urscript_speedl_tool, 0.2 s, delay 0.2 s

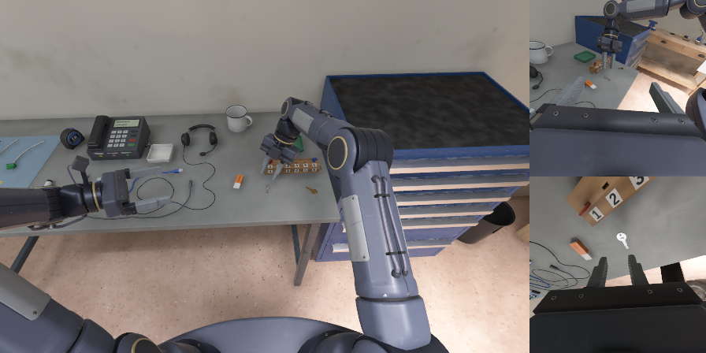R 15 637 554, -34 90 -27, 85 17 -51, 34. L -255 490 392, 88 20 42, 45 -14 -88, 110. Camera 709, 0 76 65, 100 0 0

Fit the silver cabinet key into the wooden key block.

speedl(in_tool([0.018, -0.002, 0.028, -0.44, -0.07, -0.26]), a=5) # right
rq_move(176) # right
speedl(in_tool([-0.001, -0.001, -0.002, 0.00, 0.00, 0.00]), a=5) # left
rq_move(0) # left
